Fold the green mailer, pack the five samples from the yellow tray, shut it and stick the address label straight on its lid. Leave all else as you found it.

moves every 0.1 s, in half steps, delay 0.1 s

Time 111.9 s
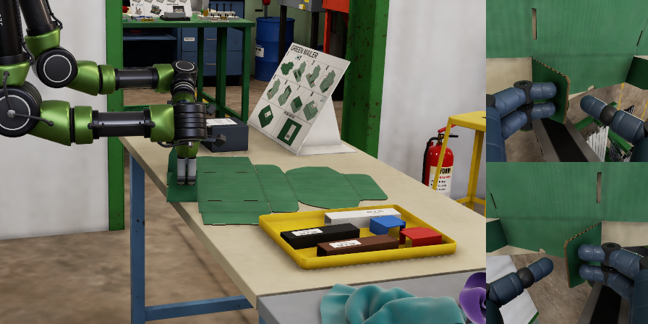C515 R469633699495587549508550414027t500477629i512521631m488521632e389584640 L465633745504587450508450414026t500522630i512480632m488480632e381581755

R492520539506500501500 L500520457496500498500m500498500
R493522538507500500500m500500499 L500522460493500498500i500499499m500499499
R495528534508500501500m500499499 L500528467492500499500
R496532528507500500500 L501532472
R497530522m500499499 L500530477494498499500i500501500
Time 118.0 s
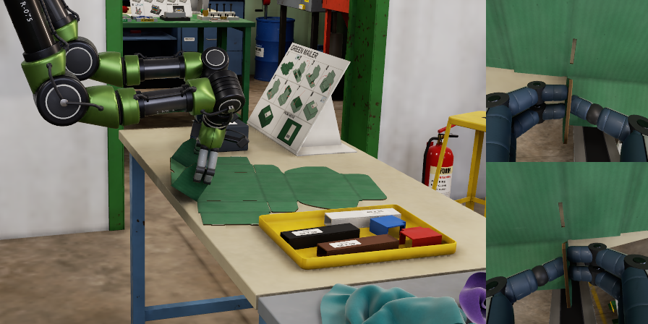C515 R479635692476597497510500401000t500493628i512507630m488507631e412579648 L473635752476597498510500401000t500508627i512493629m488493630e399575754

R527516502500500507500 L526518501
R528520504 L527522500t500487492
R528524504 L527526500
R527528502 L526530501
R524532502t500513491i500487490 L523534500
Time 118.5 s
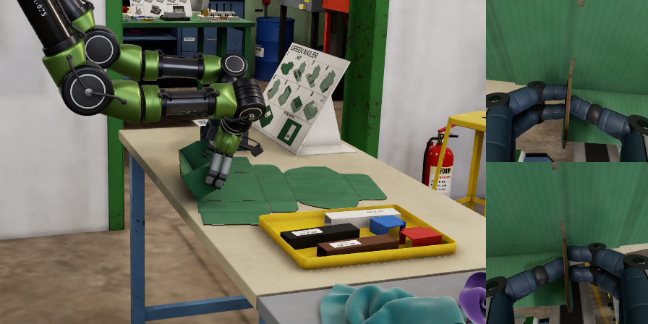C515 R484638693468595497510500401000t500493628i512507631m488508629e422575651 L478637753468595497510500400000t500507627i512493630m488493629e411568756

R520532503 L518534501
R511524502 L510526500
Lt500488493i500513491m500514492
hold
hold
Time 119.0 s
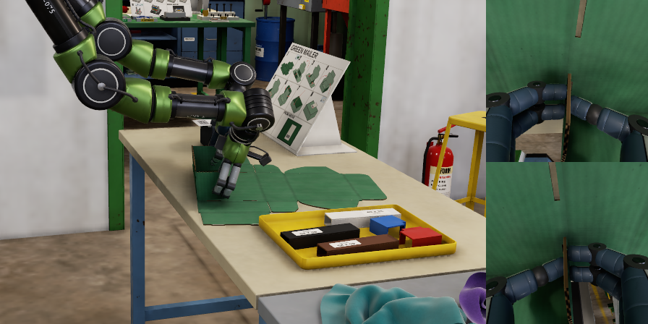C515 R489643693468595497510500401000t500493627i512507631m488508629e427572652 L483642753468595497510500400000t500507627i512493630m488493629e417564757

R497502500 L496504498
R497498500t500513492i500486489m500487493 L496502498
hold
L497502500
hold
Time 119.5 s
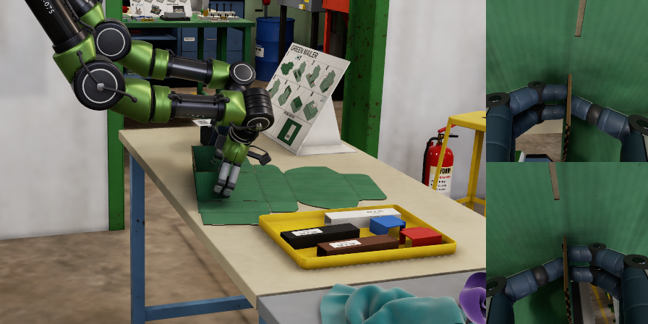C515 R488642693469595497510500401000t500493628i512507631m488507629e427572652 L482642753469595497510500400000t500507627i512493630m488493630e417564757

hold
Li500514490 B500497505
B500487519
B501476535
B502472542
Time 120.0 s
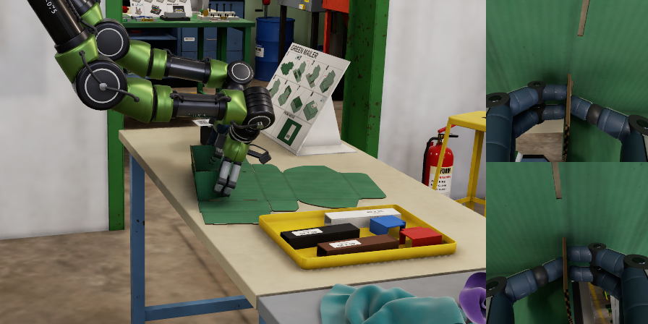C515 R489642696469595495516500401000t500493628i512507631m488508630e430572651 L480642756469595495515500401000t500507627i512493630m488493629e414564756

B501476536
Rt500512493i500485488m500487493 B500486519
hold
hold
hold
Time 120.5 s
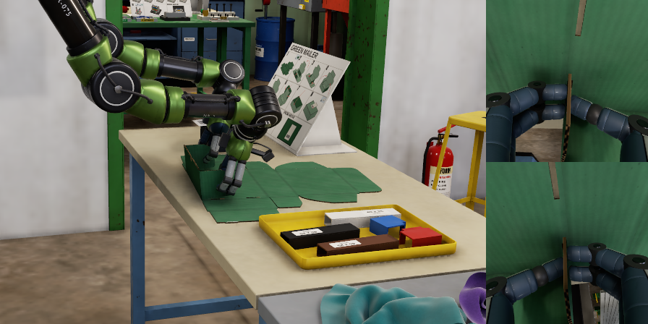C515 R490642698469595493522500402000t500493628i512507631m488508630e434572650 L477642756469595493522500402000t500507627i512493630m488493630e411564753

L496504501
hold
hold
Lt500488494i500514489m500513493
hold
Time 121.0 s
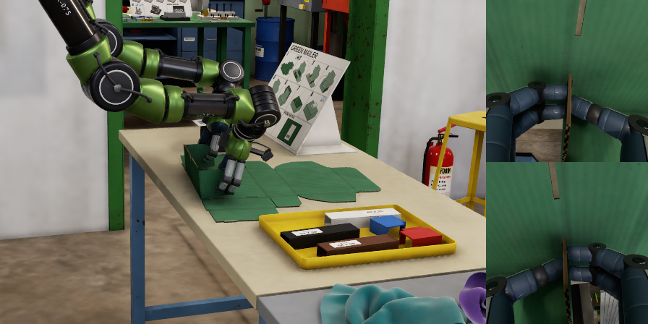C515 R490642698469595493522500402000t500493628i512507631m488507630e434572650 L477642757469595493522500402000t500507627i512493630m488493630e411564753

hold
R497498500500500500500 L497498500500500500500
L496498498
R485498494500498500500 L482498493500498500500
R470496487500496500500 L462496486499496498500
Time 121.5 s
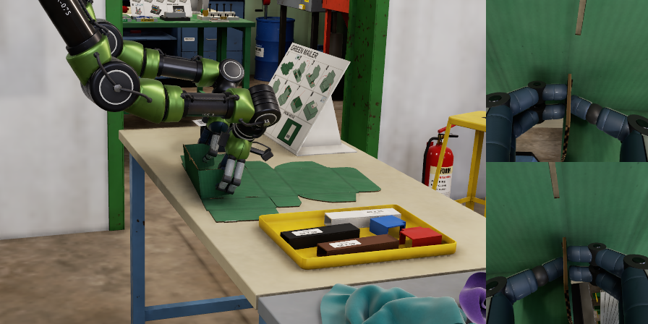C515 R490642698469595493522500402000t500493628i512507631m488507630e434572650 L477642757469595494522500402000t500507628i512493630m488493630e411564753

R452498479500494500500 L436498475499492498500
R438498474502492499500 L419498468500490500500
R429500468502490499500 L410500463500490500500
R429502468500490500500 L408502461500490500500
R429502468501488502500 L408502461500490500500
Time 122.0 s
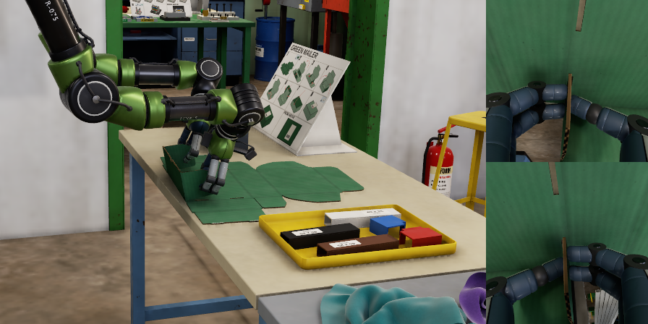C515 R479641694471595491527500404000t500493628i512507630m488507630e424577646 L463641751470595492527501404000t500507628i512493630m488493631e395575748

R430504470500490503500 L411504464498490501500
R449502478501492502500t500512493i500485487 L435502473
hold
hold
Lt500489493i500515488m500514491
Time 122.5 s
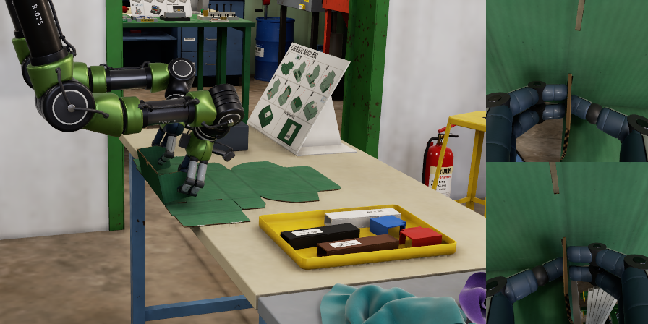C515 R469641689470595490533500406000t500493628i512507630m488507630e413581641 L449641746470595490532500405000t500507628i512493630m488493631e378581743

R499502498
hold
R497498500500500500500
hold
hold
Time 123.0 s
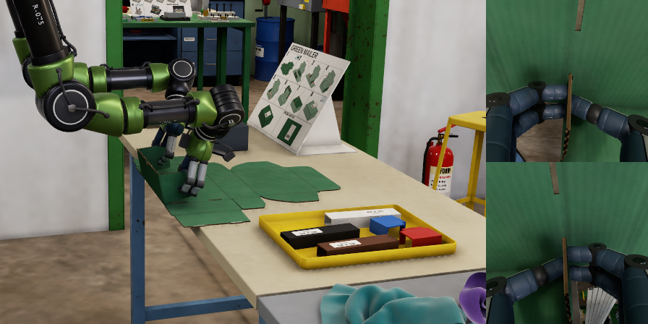C515 R469641689470595489533500406000t500493628i512507630m488507630e413581641 L449641746470595490532500405000t500508628i512493630m488493630e378581743

hold
Rt500511494i500486490m500489493 Lt500490494i500513490m500512492
Rt500505497i500493495m500495497 Lt500495498i500507496m500506497
Rt500499500i500501500m500500501 Lt500501500i500500501m500500501
R499500498t500498500i500502500m500502500 Lt500502500i500498500m500498500
Rt500497500i500503500m500503500 Lt500503500i500497500m500497500
Rt500496500i500503500m500504500 Lt500503499i500496499m500496499
Rt500490501i500509500m500510500 Lt500510501i500490500m500490500
Rt500489501i500511500m500511500 Lt500511501i500489500m500489500
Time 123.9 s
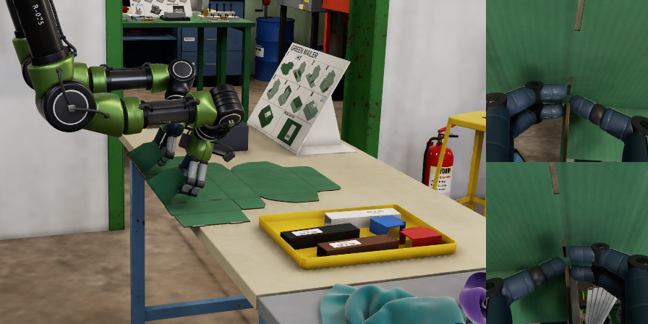C515 R469641689470595489533500406006t500488628i512511631m488511631e413581641 L449641746470595490532500405006t500512628i512489630m488489631e378581743

Lm500491500
hold
hold
hold
hold
hold
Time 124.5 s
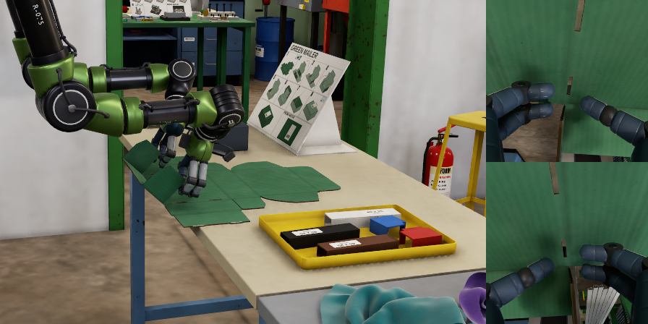C515 R469641689470595490533500406026t500478629i512521631m488521631e413581641 L449641746470595490532500405026t500522629i512479630m488479631e378581743

hold
R515496504501500494500 L512496506502498496500
R538492511503500488500 L534490515504498489500
R560488513507500482500 L550488527504498482500
R573486508511500482500 L559488539504498479500
R585486497514500482500 L559490556502498476500
R592490483516500481500 L561490572499498476500
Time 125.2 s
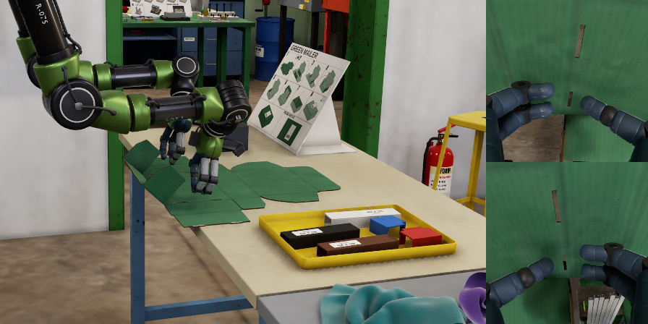C515 R478640691478597493533501406026t500478629i512521631m488521631e417580643 L457640750478597492533499406026t500522629i512479630m488479631e381580744

R598494474518502481500 L560494580495498474500
R598502471520502483500 L559502583495498474500
R595512477521502484500 L557512577494498475500
R587522483519500486500 L554522569495498476500
R562520489513500488500 L540520547497500482500
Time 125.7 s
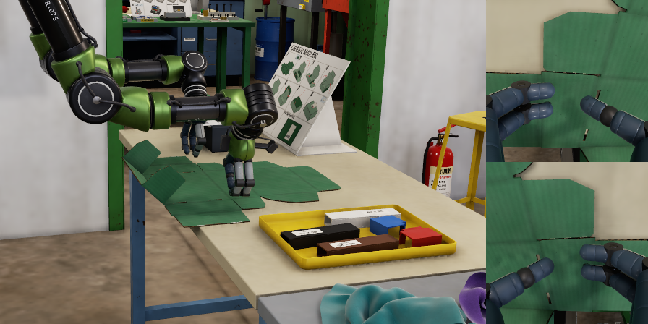C515 R499640687490599507533510406026t500478629i512521631m488521631e428576642 L471640766497599489534490406026t500522629i512479630m488479631e389577752

R532512493 L521512524
hold
L498498501
hold
hold
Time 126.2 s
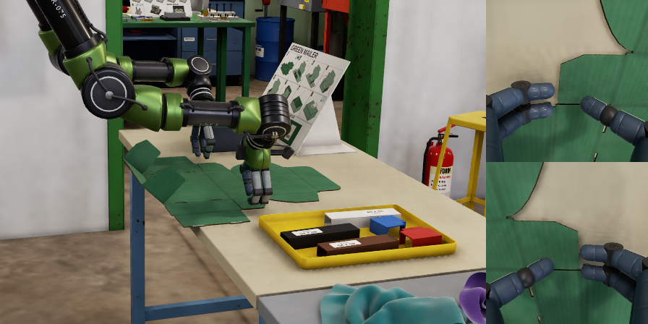C515 R508643686495599513533513407026t500478629i512521631m488521631e433574642 L477643773504599487533486407026t500522629i512479630m488479631e393574756

R502508499 L502508499
R504520499 L506520498
R504524499 L508524497
R502522499 L503522498
R498514504 L502514493
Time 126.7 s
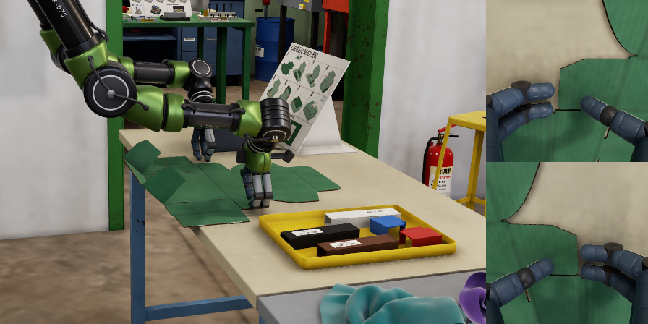C515 R508645686495599512533513407026t500478629i512521631m488521631e435573642 L478645773504599487533486407026t500522629i512479630m488479631e395573757

R494506512 L502506486
R491496514 L504496485
R493490510503502500500 L502488486499500498500
R496480508506502501500 L501480492496500498500
R496470508510500503500 L501470492490500497500i500501500
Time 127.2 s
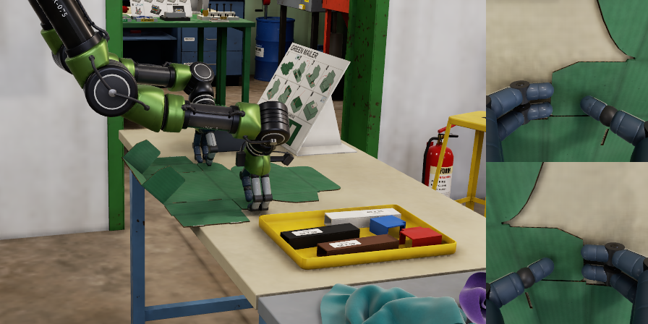C515 R508646687495599513533514407028t500478629i512523631m488523631e434573642 L479646771505599487533486407028t500522629i512477631m488477631e395573756

R494462509516500505500i500497499m500497499 L502462489484500495500m500503499
R491456512524500509500i500496499m500496499 L502456486476500491500i500503499m500504499
R490454517531500512500i500495498 L503454480469500488500i500505499m500505499
R490454523535498514500i500494498m500494498 L505454476466500488500i500506498m500506498
R487458530537498512500i500493498m500493498 L507460470463500488500i500507498m500507498
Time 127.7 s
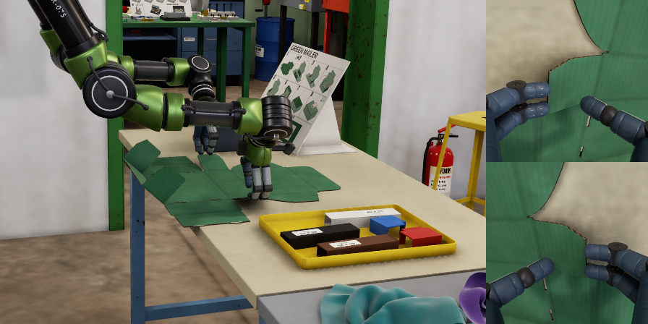C515 R507638689491596525532527409030t500478629i512525632m488525632e435574641 L479638769509596475532473409030t500522629i512475632m488474632e394573757

R485464534534500512500i500492498m500493498 L510466463464500489500i500507498m500508498
R483474540527500510500m500494499 L512474456471500492500i500506499
R482482546518500507500i500496501m500497501 L514480452481500494500i500503501m500504501
R479490548i500499502 L514490449i500500502
R480500550i500502503m500502503 L516500448i500497503m500499503
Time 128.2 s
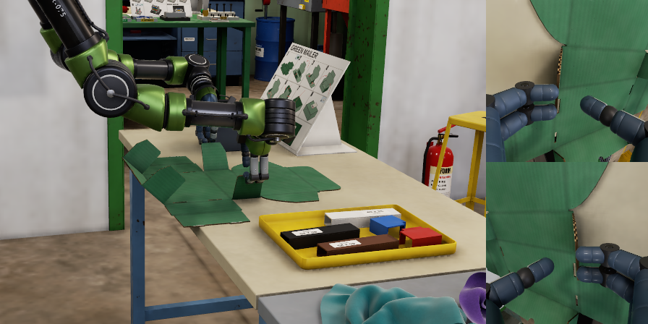C515 R505630697485588545529548417021t500478629i512516627m488516627e435573640 L482630762516588455530452418021t500522629i512484627m488484627e394573759

R480514547i500504504m500505504 L516514451i500495504m500496504
R481526542i500506505m500507505 L514526455i500493505m500494505
R483528540i500506504m500506503 L512526459i500496502m500494504
R484520539503500500500i500504502m500503500 L512520459499500498500i500498500m500496502
R482518539504500502500i500503501 L509520458496500498500i500499499m500497501
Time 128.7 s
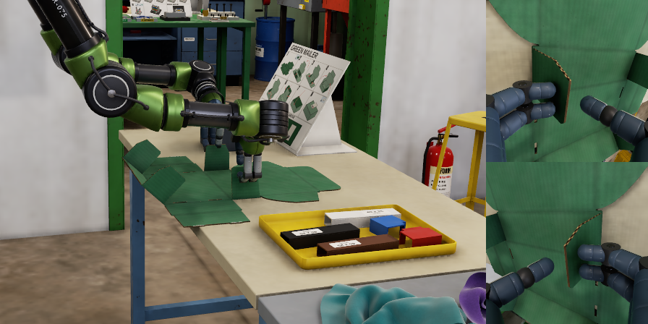C515 R502632707484587546529549418025t500478629i512520631m488520631e434574643 L486632752516587453529450418025t500522629i512480632m488480631e395573755

R484520535507500502500i500502500 L508522461495500496500
R484526532507500502500 L509528466493500498500m500498500
R489532528508500501500 L510530470493500498500
R492532523i500500499 L508530477m500500499
R493528518i500499499 L504528482
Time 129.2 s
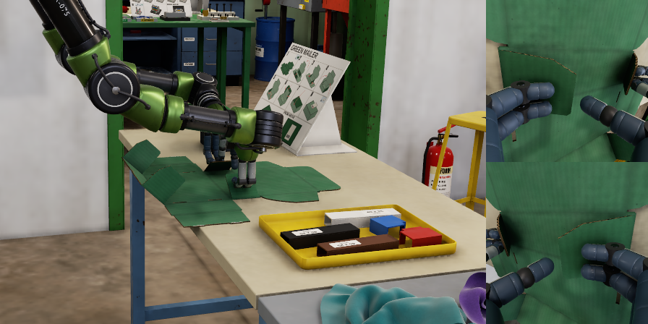C515 R498639715482584551528554420027t500478629i512523632m488521631e436572647 L488639743517584449528446420027t500522629i512479631m488477632e398572754

R493522510 L500524487499500498500m500501499
R495516506 L500518490
R496506501496500501500i500499500 L499506496503500500500
R498496497491500502500 L498496501506500505500
R502478486478500501500 L494478512516500515500m500501501
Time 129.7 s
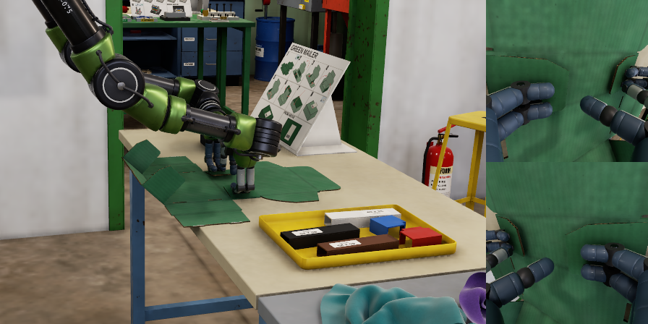C515 R498642717483585550529552420027t500478629i512522630m488521630e437571648 L489642741517585450528447420026t500522629i512479630m488478630e400571753

R508460471466500501500 L489460528527502522500
R513456458452498499500 L483456540539504528500
R513468448444496495500 L477468550547504530500
R517486442440494493500 L476484555553504530500
R520496440438494491500 L479496558553506530500
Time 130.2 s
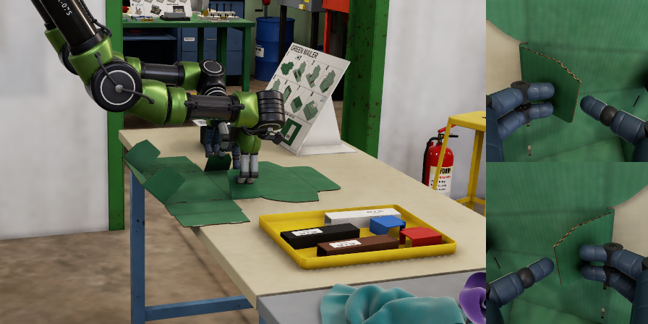C515 R500636710483595525530529409026t500478629i512521631m488521630e435572648 L486636748502595469533470411026t500522629i512479630m488479631e399572752

R517500452452494493500 L485500546541504524500
hold
hold
hold
hold
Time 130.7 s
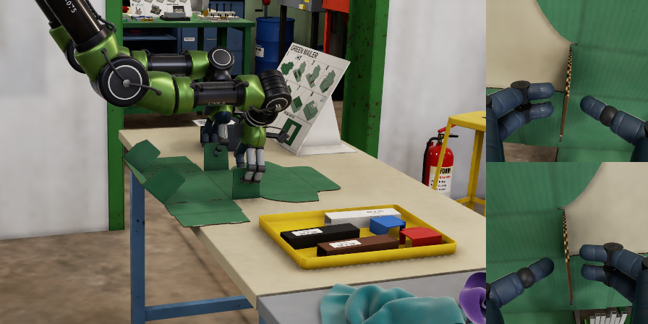C515 R503636701487599495533500406026t500478629i512521631m488521630e437570652 L483636757487599495534500406026t500522629i512479630m488479631e402571751

L497500500
hold
hold
L497502500
hold
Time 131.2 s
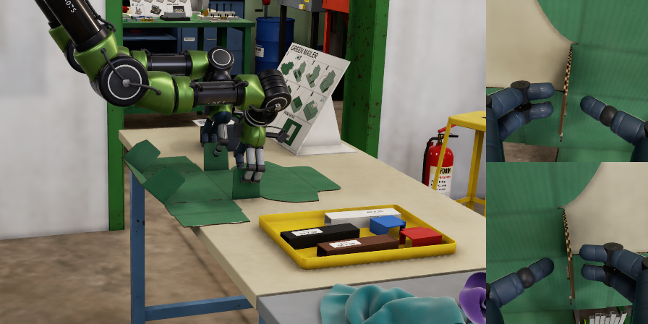C515 R503636701487599495534500406026t500478629i512521631m488521630e438570652 L483636757487599495534500406026t500522629i512479630m488479631e402571751

hold
hold
Rt500501500i500498500m500498500 Lt500499500i500501500m500502499
Rt500505500i500495500m500495500 Lt500496500i500505500m500505499
Ri500495500
Rt500505500i500495500m500495500 Lt500496500i500505500m500505500
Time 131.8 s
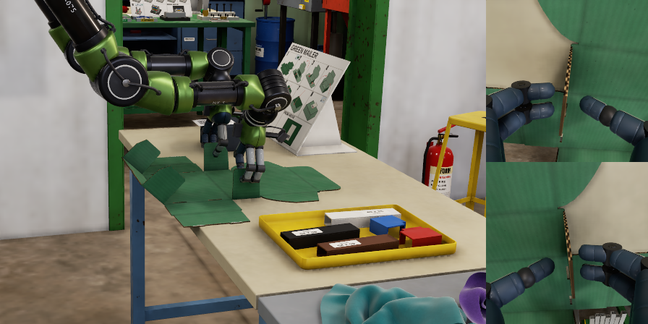C515 R503636701487599495534500406023t500480629i512519631m488520631e438570652 L483636757487599495534500406023t500521629i512480630m488481630e402571751

Rt500505500i500495500m500495500 Lt500496500i500505500m500504500
Rt500505500i500495500m500495500 Lt500496500i500505500m500504500
Rt500505500i500495500m500495500 Lt500496500i500505500m500505500
Rt500505500i500495500m500495500 Lt500496500i500505500
Rt500505500i500495500m500495500 Lt500496500i500505500m500505500
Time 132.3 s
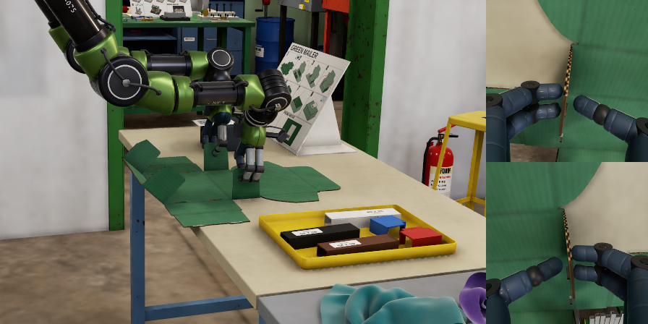C515 R503636701487599495534500406006t500488629i512511631m488511631e438570652 L483636757487599495534500406008t500514629i512489631m488488630e402571751

Rt500505500i500495500m500495500 Lt500496500i500505500m500505500
Rt500500501i500499500m500495500 Lt500496500i500505500m500505500
Rt500504497i500497498m500497498 Lt500496500m500504500
Rt500510492i500492495m500493495 Lt500496497i500503498m500502498
Rt500516487i500488492m500489492 Lt500490492i500507494m500507495
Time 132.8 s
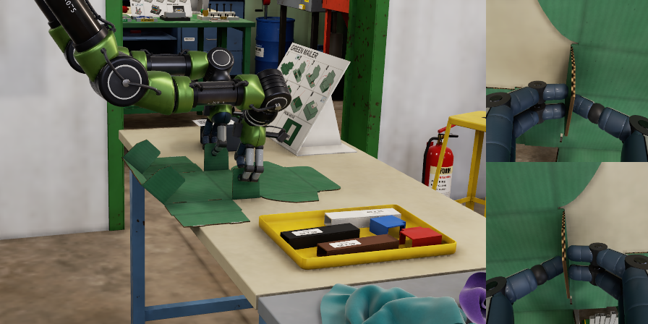C515 R503636701487599495534500406000t500491629i512508631m488507631e438570652 L483636757487599495534500406000t500510630i512493631m488493631e402571751

Ri500488492 Lt500485488i500512491m500511492
Rt500515489i500488493m500488493
Li500513493m500512493
hold
Rt500514490
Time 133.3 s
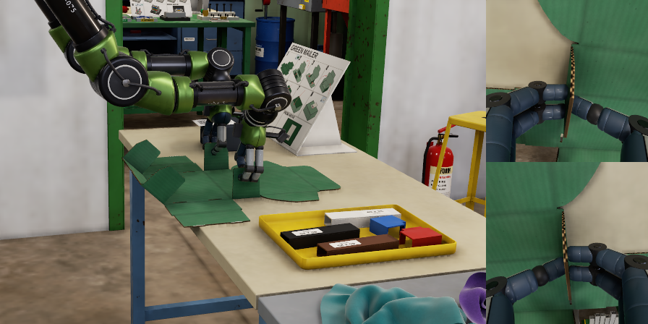C515 R503636701487599495534500406000t500493628i512507630m488507630e438570652 L483636757487599495534500406000t500508628i512494630m488493630e402571751

hold
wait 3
R494500499504500489500 L495498496504500489500
R490500497509500476500 L492500496509500476500
R485500496512500463500 L486498495512500463500
R481496494515500456500 L485496494515500456500
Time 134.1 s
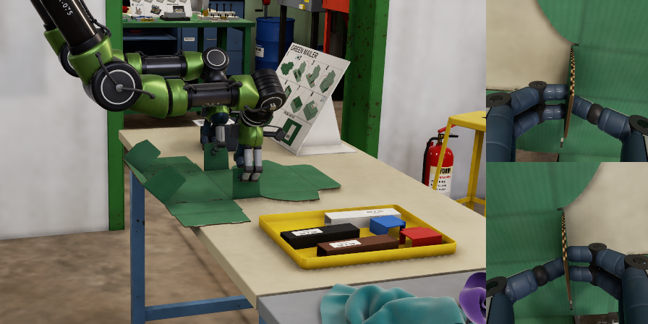C515 R503636700498600499534500406000t500493628i512507630m488507630e430574649 L482636757498600500533500406000t500508628i512494630m488494629e395575748

R482496496516500455500 L482496493515500454500
R484498495516500455500 L485498494515500454500
R484500495516500455500 L485498494515500456500
R480500493516500455500i500487491m500488493 L482498493515500456500i500513491
R477500492516500458500 L477498490515500456500
